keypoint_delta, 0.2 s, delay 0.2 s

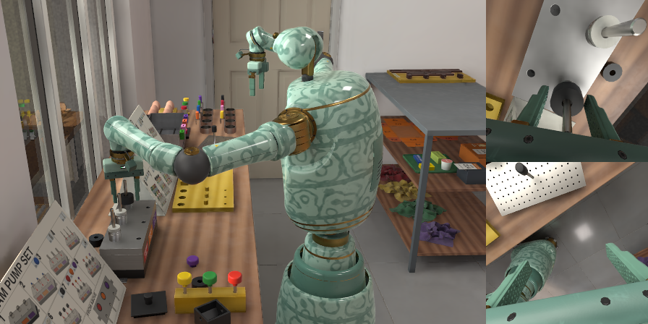R 56 554 2169, 0 100 0, 32 0 95, 110. L -349 697 1450, 0 100 0, -97 0 -25, 53. Base. Camera 807, 0 37 93, 100 0 0

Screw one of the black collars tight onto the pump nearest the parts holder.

R500500500 L500500501519499504482499495 B500500500
